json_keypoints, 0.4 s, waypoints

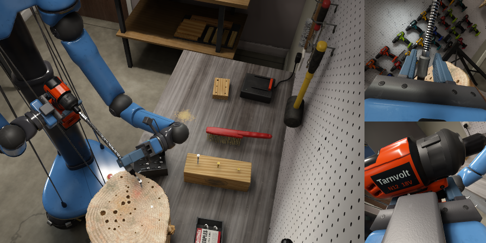R 326 147 410, -42 91 -1, 76 35 -55, 65. L 587 229 313, 22 -96 15, -54 -25 -80, 36. Base. Camera 1134 203 1214, -55 24 -80, 42 91 -2
{"right": {"points": [376.8, 37.9, 410.6, 293.5, 131.5, 432.9, 358.2, 161.5, 386.5]}, "left": {"points": [561.1, 344.4, 294.6, 572.2, 221.8, 290.4, 602.4, 235.8, 335.5]}, "base": [0.0, 0.0, 0.000]}

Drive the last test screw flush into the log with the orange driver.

{"right": {"points": [375.8, 37.3, 413.7, 293.0, 131.3, 434.6, 356.7, 160.5, 389.4]}, "left": {"points": [560.2, 344.3, 295.2, 581.2, 226.2, 305.5, 591.9, 231.2, 321.6]}}
